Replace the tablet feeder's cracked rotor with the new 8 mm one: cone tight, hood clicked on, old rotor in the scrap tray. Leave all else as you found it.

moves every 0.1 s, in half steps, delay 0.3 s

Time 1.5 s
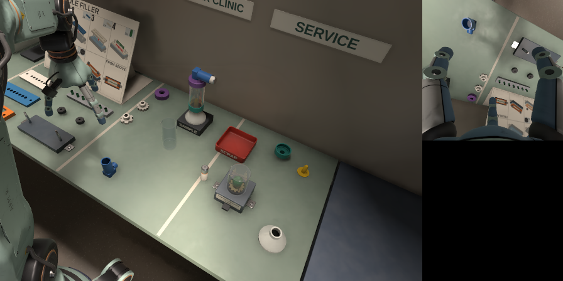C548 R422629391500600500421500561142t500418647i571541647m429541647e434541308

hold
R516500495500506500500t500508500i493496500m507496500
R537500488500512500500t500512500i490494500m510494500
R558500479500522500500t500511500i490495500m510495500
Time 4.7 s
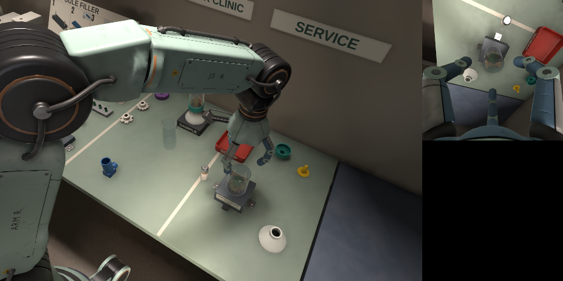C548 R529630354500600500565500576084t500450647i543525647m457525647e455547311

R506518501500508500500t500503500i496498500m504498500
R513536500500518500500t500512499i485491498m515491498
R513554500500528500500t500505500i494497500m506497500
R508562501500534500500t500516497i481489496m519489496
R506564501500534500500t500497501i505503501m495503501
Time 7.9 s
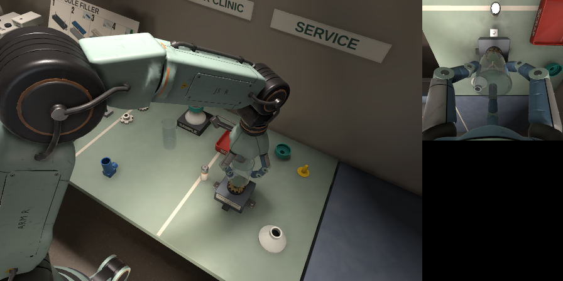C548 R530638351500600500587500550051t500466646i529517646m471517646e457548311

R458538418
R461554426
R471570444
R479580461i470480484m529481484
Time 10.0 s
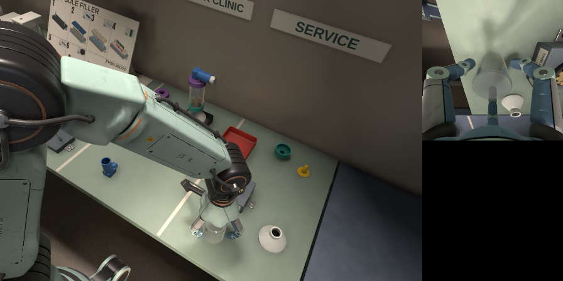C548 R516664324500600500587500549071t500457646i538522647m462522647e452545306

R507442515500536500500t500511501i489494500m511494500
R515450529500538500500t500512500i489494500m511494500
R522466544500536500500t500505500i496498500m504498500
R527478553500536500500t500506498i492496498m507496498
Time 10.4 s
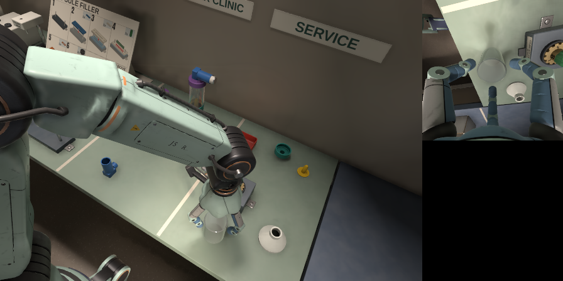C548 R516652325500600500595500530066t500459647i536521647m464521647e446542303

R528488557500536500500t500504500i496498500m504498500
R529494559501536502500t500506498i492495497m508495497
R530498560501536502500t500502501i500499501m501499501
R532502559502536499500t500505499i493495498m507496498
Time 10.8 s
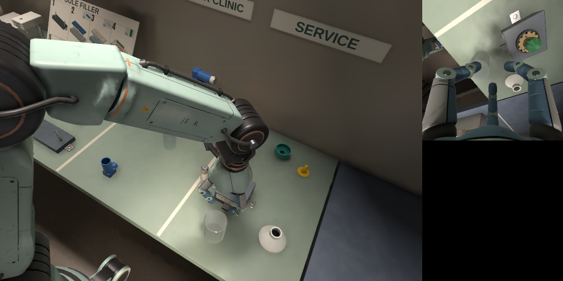C548 R521645335500600499600500503044t500469646i526515646m474515646e448543305

R529510556502536499500t500498501i502501501m498501501
R526518551502536499500t500499501
R516534533500534500500
R507544515500528500500
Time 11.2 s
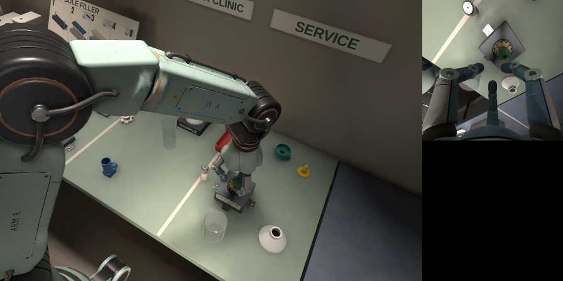C548 R528645348500600500597500475033t500474646i521512645m479512645e456547310

R502540503502518499500
R500528500502508499500
R499514498
hold
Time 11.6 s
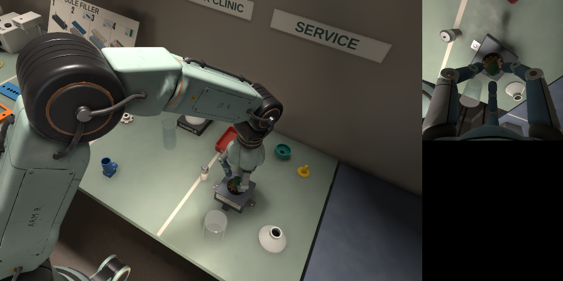C548 R531653354500600499589500453038t500472647i524513646m476514646e463552315

hold
Rt500507499i496498500m504498500
Rt500513499i490495500m509495500
Rt500511500m510494501
Rt500504500i496498500m504498500
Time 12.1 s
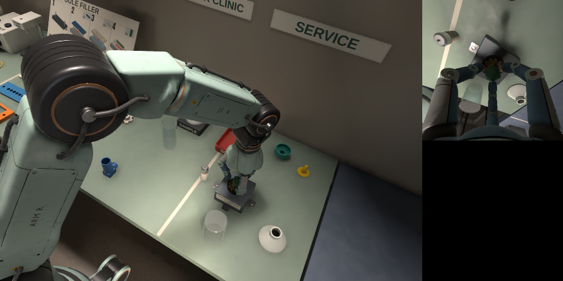C548 R531656354500600500588500452039t500472647i524514646m476514646e464552316

Rt500503498i496498498m503498498
Rt500510495i488492493m511494493
Rt500516492i480488489m519489489
Rt500518491i478487487m521488488
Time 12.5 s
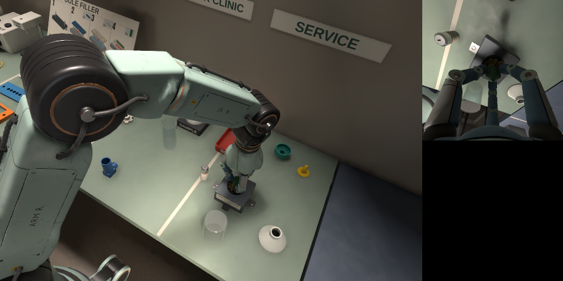C548 R531656354500600500588500452024t500481648i518511647m482510648e463552316

hold
Rt500515493i482490490m517491491
Rt500512494i485492492m513493493
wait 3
R503500500500468500500
R503500500500434500500
R500500500500424500500t500513494i485490492m516493492
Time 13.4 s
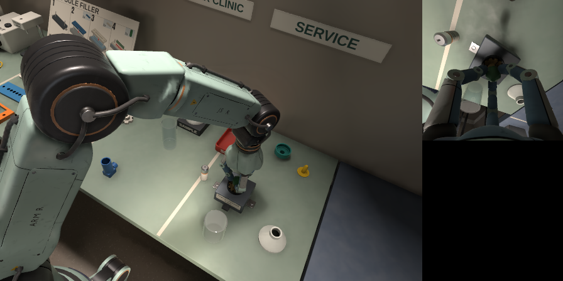C548 R531656354500600500588500452022t500482646i518510646m483509646e464552316

R500500500500422500500t500515493i485487491m519494491
R502498499500420500500t500516492i486483490m523496489
R502498499500420500500t500517491i487480489m525498488
R501498502500412500500i488477489m523501490
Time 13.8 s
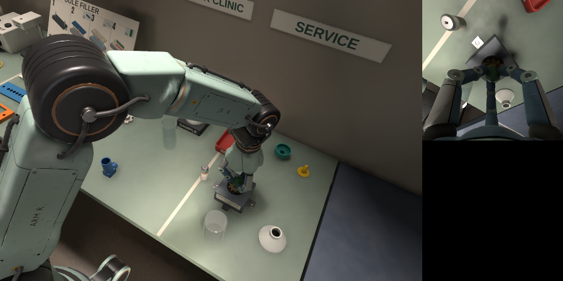C548 R531656354500600500599500488022t500482646i514513646m481506646e464553316

R500498503500402500500i489474488m523504490
R500498503502398499500t500517492i490473488m523505491
R500498503502398499500
R495498504499398498500
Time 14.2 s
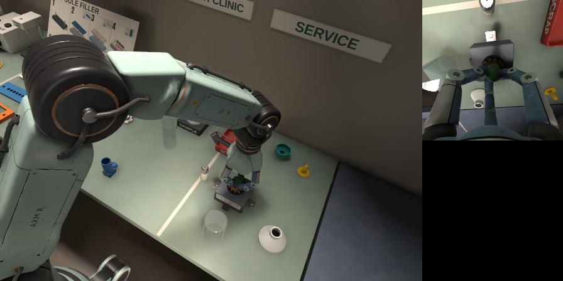C548 R531656353499600500588501548020t500483646i511517645m483501645e464553316

R495498504497398500500
R494498502498400501500
R493498501500400500500i483476486m518499491
R492498499500400500500
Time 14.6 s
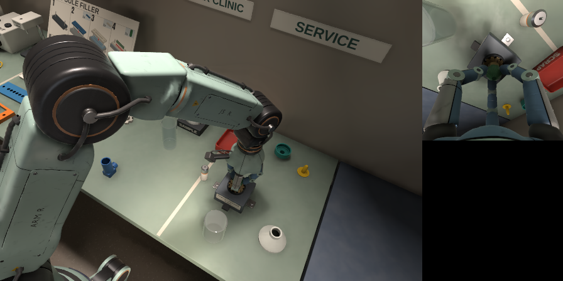C548 R532656353500600500530500595020t500482646i518512646m486507645e464552316

R492498499498402501500
R492498496498400501500
R493498495500398500500
R495498494500400500500m517499492
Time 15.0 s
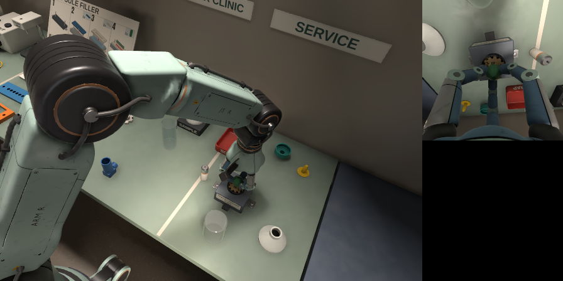C548 R532656354501600500456500590020t500482646i519511646m487508645e464553316

R495498494500400500500
R497498493499400498500
R498498491499408498500m516500493
R499498493498444501500
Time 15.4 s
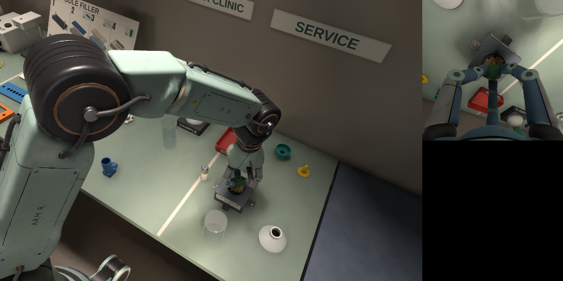C548 R532656355500600500406500535021t500482646i519511646m487508645e464553316

R501498492498480501500
R501498492500496500500
hold
Rm515499493
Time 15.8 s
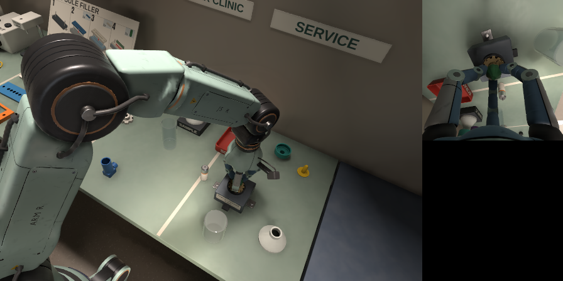C548 R531656355500600500404500473021t500482646i519510646m487509645e464553316

Rt500514493i483486490m510498495
Rt500505498i495494497m504500498
Rt500499500i501500500m499501500
Rt500497500i504501500m498502500
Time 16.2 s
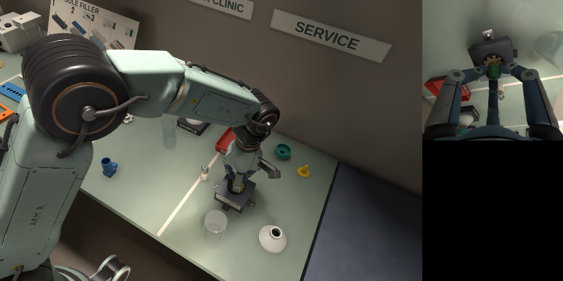C548 R531656355500600500404500471021t500482646i519510646m487509645e464552316

Rt500495500i505502500m497503500
R500500497t500491499i507504500m493506500
Rt500492500i504502500m492506500
Rt500495500
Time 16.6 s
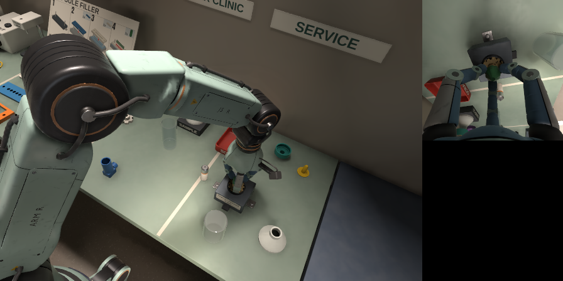C548 R531655354500600500404500471027t500479647i521511646m483510646e464552316

R500500500500508500500t500499500m497501501
R500500500500544500500
R500500500500584500500
R500500500500602500500m500499500
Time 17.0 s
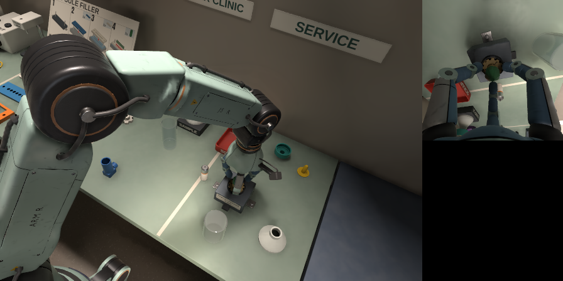C548 R531655354500600500404500472042t500471647i525514647m475516646e464552316

R500500500500606500500
R500500500500604500500
R500500500500606500500
R500500500500606500500
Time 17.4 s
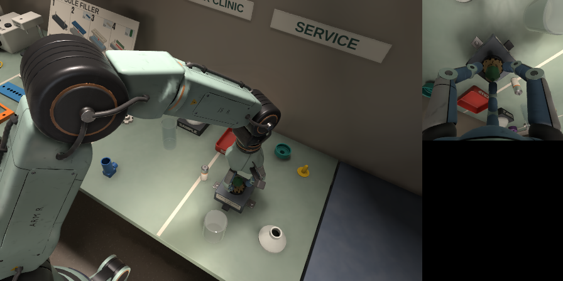C548 R531655354500600500406500534042t500471646i525514647m475515647e463552316

R500500500500606500500
R500500500501608502500
R500500500501604502500
R500500500500604500500
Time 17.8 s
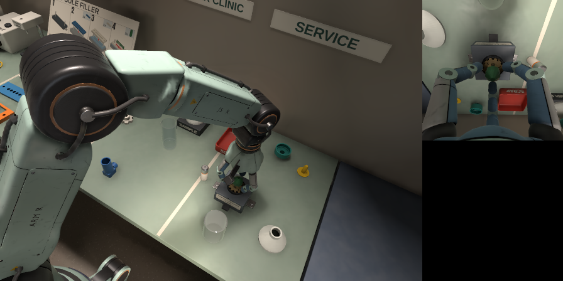C548 R531655354500600500468500595042t500471646i525514647m475515647e463552316

R501500502500604500500
R500500500500604500500
R502500499500606500500
R500500500500606500500
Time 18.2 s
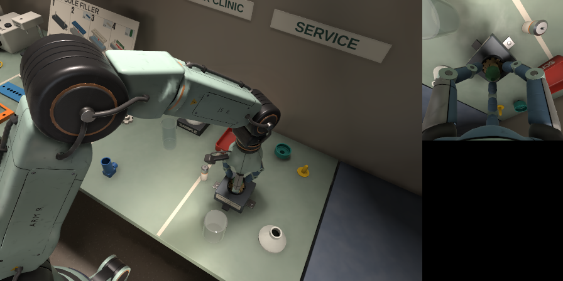C548 R531655354500600500536500593042t500471646i525514647m475515647e463552316

R500500500501606502500
R500500500501606502500
R500500500500606500500
R500500500500604500500
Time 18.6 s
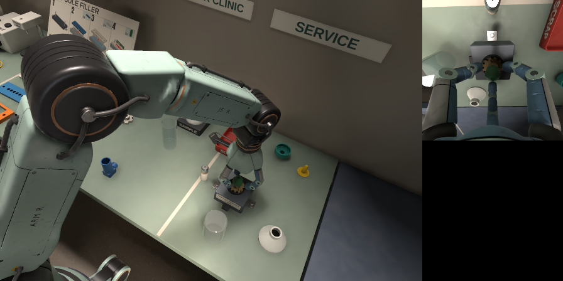C548 R531656354500600500592500539042t500471646i525514647m475515647e464552316

R500500500500604500500
R500500500500606500500
R500500500500604500500
R500498500500604500500
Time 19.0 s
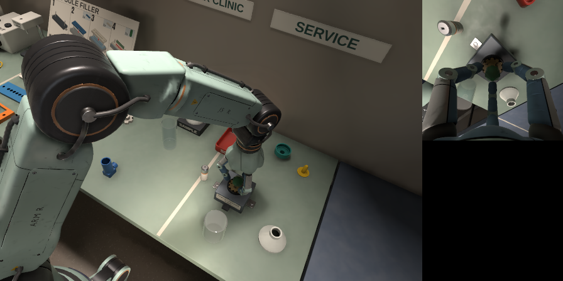C548 R531656354500600500592500460042t500471646i525514647m475515647e464553316

R500498500500604500500
R500500500500604500500
R500500500500604500500t500505500i495498500m505497500
R500500500500606500500t500512500i489495500m510494500
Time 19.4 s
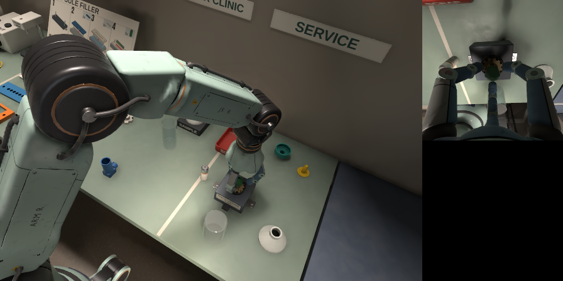C548 R531655354500600500535500406042t500471646i525514647m475515647e464553316

R500500500500598500500i490495500m510494500
R500500500500560500500t500501499i498499499m502499499
Rt500504498i494496497m507496497
Rt500510495i488493493m512492493
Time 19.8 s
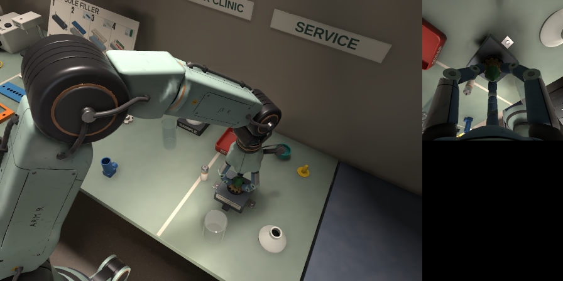C548 R531655354500600500458500409028t500478647i519511647m480511647e464552316

R502500499500500500500t500513495i484491492m516490491
R502500499500494500500
R500500500500456500500i486492493
R500498500500416500500
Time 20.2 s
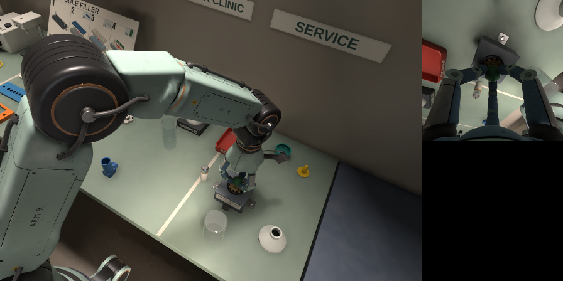C548 R531655354500600500443500418022t500480646i516509646m483510646e464552316

R500498500500396500500m516492492
R500500500499396498500i488491493m516493492
R500500500500394500500
R500498500500394500500
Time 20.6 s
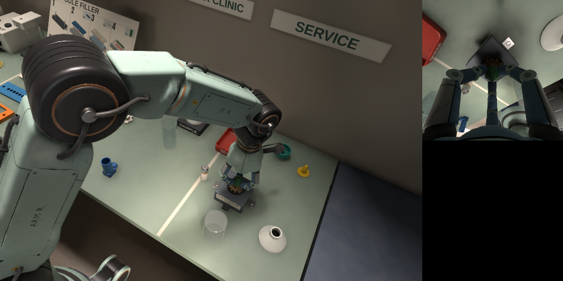C548 R531655354500600500482500402022t500481646i515510645m483509646e464553316

R500498500500394500500
R500500500500394500500
R502500499500396500500
R502498499500394500500
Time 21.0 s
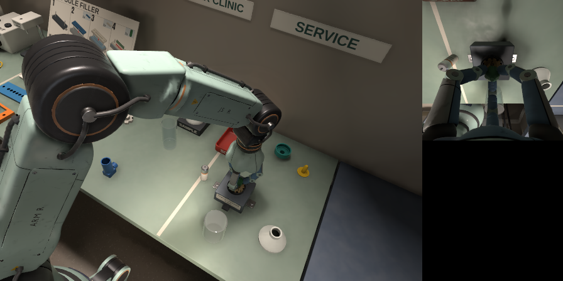C548 R531655354500600500558500419022t500481646i516509645m483509646e464553316

R500498500500394500500
R499500498500394500500
R500500497500396500500
R502498499500396500500
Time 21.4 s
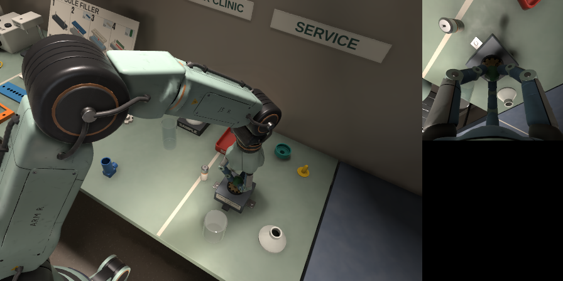C548 R531655354500600500599500485022t500480646i516509645m483509646e464553316

R502498499500392500500
R502500499500394500500
R502500499500394500500
R502498499499396498500
